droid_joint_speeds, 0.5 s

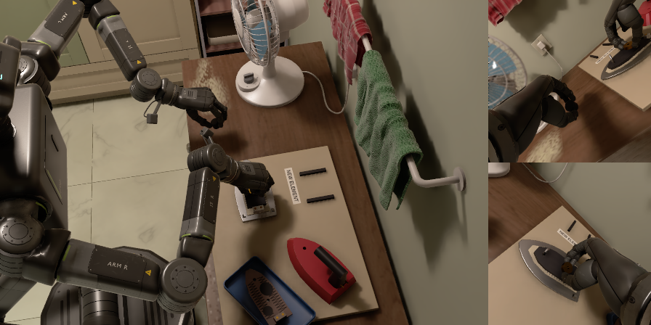R joints 71 21 -81 98 36 -81 72, 518 -13 52, 0 1 -100, 100 8 0, 20, tips 15 30 123, 23 65 125, 6 65 125, -10 41 59, -21 41 53. L joints 96 66 -123 130 2 -49 95, 455 215 72, 36 -8 -93, -90 21 -37, 20, tips 15 -29 124, 23 -62 126, 6 -65 126, -10 -41 64, -21 -39 58. Torso joints 285. Camera 421 -836 1343, 6 58 -82, 98 -19 -6

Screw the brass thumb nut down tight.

[0.05, -0.51, -0.02, -0.57, 0.05, -0.89, 1.29, 0.94, 0.001, 0.003, 0.002, 0.000, 0.000, 0.000, 0.000, 0.000, 0.000, 0.000, 0.000, 0.000, 0.000, 0.000, 0.000, 0.00, -0.01, 0.00, 0.00, 0.00, -0.01, 0.00, 0.83, 0.000, 0.000, 0.000, 0.000, 0.000, 0.000, 0.000, 0.000, 0.000, 0.000, 0.000, 0.000, 0.000, 0.000, 0.000, 0.000]
